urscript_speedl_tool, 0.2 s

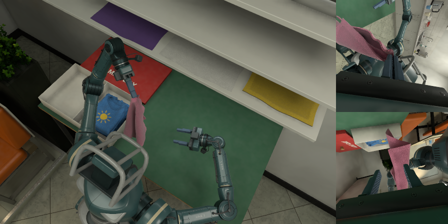R 111 1168 521, -92 27 28, -28 1 -96, 56. L -95 881 574, 38 61 -70, 30 -79 -53, 2. Base. Camera 1420, 5 87 49, 100 -5 0

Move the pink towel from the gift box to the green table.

speedl(in_tool([-0.038, -0.022, 0.016, 0.00, -0.02, -0.01]), a=5) # right
rq_move(126) # right
speedl(in_tool([0.000, 0.000, 0.000, 0.00, 0.00, 0.00]), a=5) # left
rq_move(255) # left
set_base([0.000, 0.000, 0.00])
